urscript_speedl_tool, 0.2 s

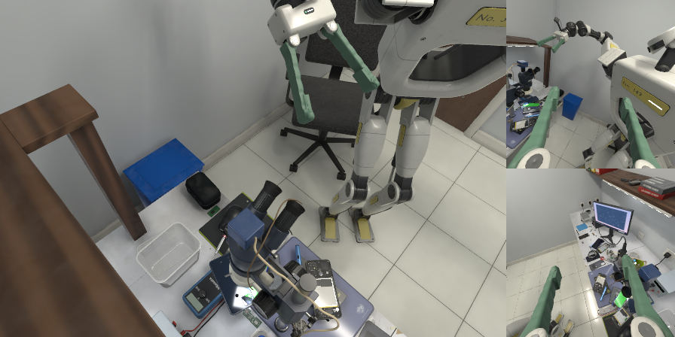R 156 341 395, 47 56 -68, -83 3 -55, 124. L 688 326 444, -86 16 49, 48 -12 87, 124. Camera 960, 4 81 59, 100 -5 0

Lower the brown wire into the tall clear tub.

speedl(in_tool([0.000, 0.000, 0.000, 0.00, 0.00, 0.00]), a=5) # right
rq_move(3) # right
speedl(in_tool([0.000, 0.000, 0.000, 0.00, 0.00, 0.00]), a=5) # left
rq_move(0) # left
